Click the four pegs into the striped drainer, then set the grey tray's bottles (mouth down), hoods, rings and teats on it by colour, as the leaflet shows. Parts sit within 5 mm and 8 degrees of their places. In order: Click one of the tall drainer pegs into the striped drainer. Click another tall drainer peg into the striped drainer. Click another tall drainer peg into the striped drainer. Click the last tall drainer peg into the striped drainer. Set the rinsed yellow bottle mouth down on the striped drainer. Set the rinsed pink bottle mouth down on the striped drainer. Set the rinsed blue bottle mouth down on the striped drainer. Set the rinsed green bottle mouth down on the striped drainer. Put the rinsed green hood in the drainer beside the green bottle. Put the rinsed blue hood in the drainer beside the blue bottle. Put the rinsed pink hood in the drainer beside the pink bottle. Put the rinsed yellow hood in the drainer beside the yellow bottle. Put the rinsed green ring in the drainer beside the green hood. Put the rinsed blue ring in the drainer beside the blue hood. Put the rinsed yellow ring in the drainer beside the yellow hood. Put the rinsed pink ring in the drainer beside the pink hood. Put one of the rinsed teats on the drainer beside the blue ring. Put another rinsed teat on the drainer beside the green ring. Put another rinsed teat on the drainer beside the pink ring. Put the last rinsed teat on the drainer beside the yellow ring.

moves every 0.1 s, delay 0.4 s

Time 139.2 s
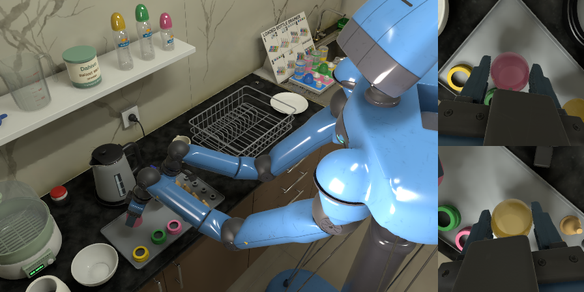C541 R445765491461592497493500600056e545735491 L426763460461592506516500599056e516732418

R501472541500503500500 L522471530500495500500
R501475540500502500500 L521475530499495499500
R501481537500502500500 L518482527500496499500
R500495526500502500500 L513496519500498500500
R500507513 L507507509500498500500
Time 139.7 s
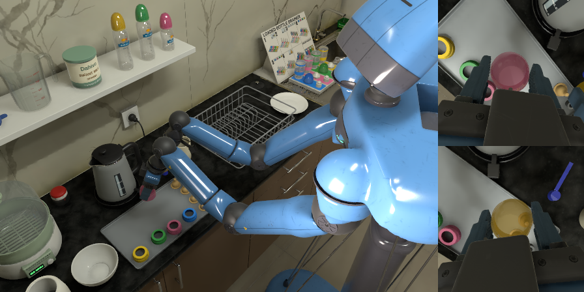C541 R446750513461592499498500600056e540730501 L438747477461592503507500600056e518728429

R500508504501501500500 L503507503
R500503501 L501503500
hold
hold
hold
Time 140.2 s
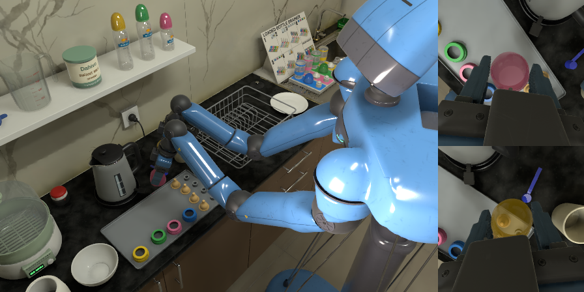C541 R446746528461592500501501600056e538726509 L445743488462592500501500600056e520723438

B500497498
B500493496
B500488494
B500483491
B500477488
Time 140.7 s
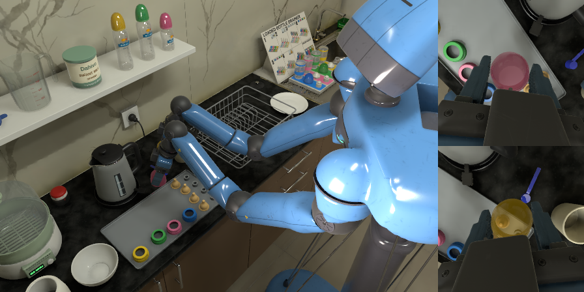C541 R446746528461592501502500600056e538726509 L446744488462592500501500600056e520724438

B500473486
B500469483
B499464481
R501499500 B499460479
L501499501 B499456477
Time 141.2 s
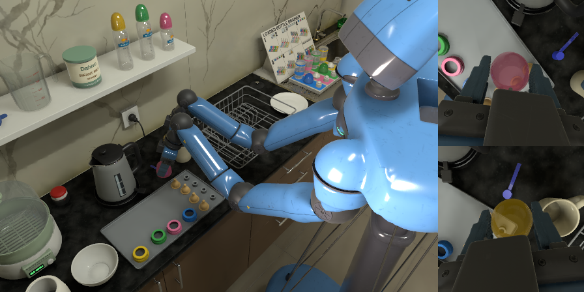C541 R452746542461592502505500600056e543726518 L450744501462592502504500600056e523724447

B499453474
B499449472
B499446471
B499443470
B499441468
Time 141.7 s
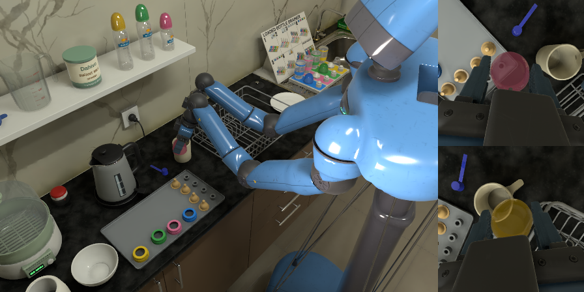C541 R468746574461592505513500599056e557726542 L463744534462592505512500599056e531724473

B498439466
B498437466
B498435466
B498434465
B498434464
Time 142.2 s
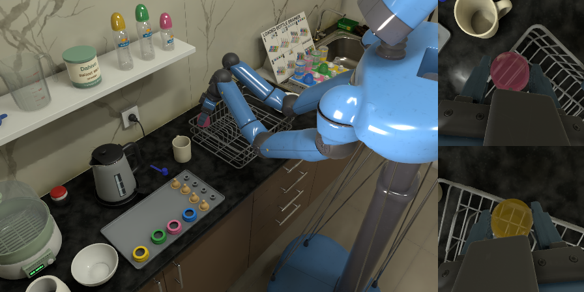C541 R497746618462592510524500597056e580726575 L487744579463592509524500597056e546724509

B499434464
B498434464
B498434464
B498435465
B499437466
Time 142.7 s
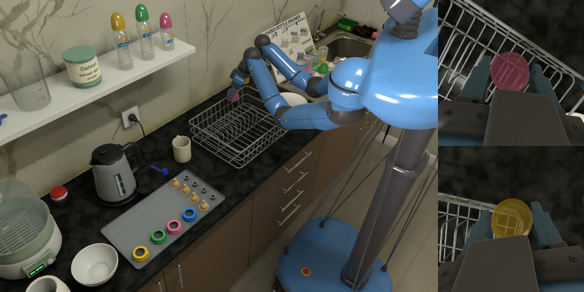C541 R536746665464592514537500593056e612726610 L521744628464592514537500593056e570723550

B498438467
B499440468
B499442469
B499445470
B498449472
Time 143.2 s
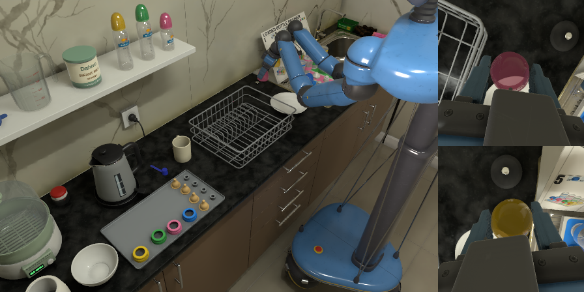C541 R581746706466592519549500587056e649726642 L561744671467592518549500587056e599723587

B499452474
B499455476
B500459478
B500463480
B500467482
